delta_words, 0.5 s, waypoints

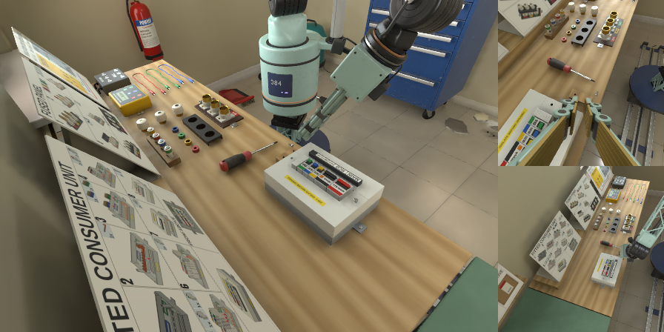R 117 423 586, -49 85 21, 57 13 81, 15. Base. Camera 534, -7 67 73, 100 10 0

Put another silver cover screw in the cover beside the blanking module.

R left 18 down 58 away 51 tipnear 5 cw 13 tipright 17 open 3 B500500500
